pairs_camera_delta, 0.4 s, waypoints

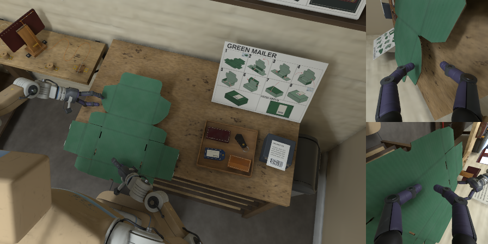R -275 178 1221, -52 -29 80, -54 -62 -58, 25, tips 0 -19 145, 0 22 146. L -385 -96 1300, 85 16 50, -53 37 77, 55, tips 0 36 146, 0 -35 146. Base. Camera 2073, 0 -40 -92

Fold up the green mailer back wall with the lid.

R: position x=+0 y=+0 z=+1 rotation rx=-0.1 ry=+0.0 rz=+0.0 grip=+7 thumb thumb_x=+0 thumb_y=-6 thumb_z=+1 index index_x=+0 index_y=+0 index_z=+0 | L: position x=+50 y=+12 z=+1 rotation rx=+0.1 ry=+0.0 rz=-0.1 grip=+1 thumb thumb_x=+0 thumb_y=+0 thumb_z=+0 index index_x=+0 index_y=+0 index_z=+0 | base forward=+0 left=+0 turn_left=+0.0
